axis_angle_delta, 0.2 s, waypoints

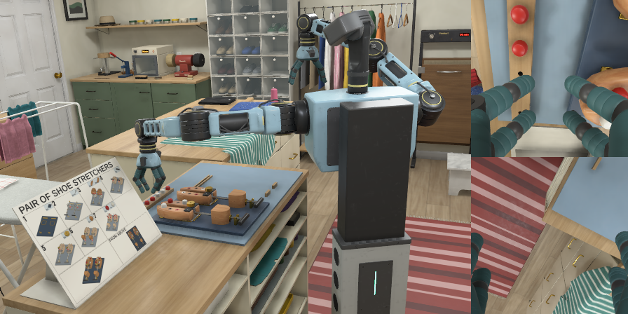R 464 58 1296, 2 1 -100, 0 100 1, 112, tips 19 -66 131, 19 66 131, -19 66 131, -19 -66 131. L 222 695 980, -13 4 -99, -38 -93 1, 25, tips 19 21 131, 19 -21 131, -19 -21 131, -19 21 131. Base. Camera -1408 498 1605, 95 -7 -31, -9 -99 -5

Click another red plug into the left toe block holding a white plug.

right position: -0.1 -0.1 0.0; rotation: 0.06 1.00 0.04 0.1; index: 0.0 0.0 0.0; middle: 0.0 0.0 0.0; ring: 0.0 0.0 0.0
left position: 2.1 2.8 -2.8; rotation: 0.23 -0.01 0.97 4.1; gripper: 2.6; thumb: 0.0 0.0 0.0; index: 0.0 0.1 0.0; middle: 0.0 0.1 0.0; ring: 0.0 0.0 0.0
base: 0.0 0.0 0.0
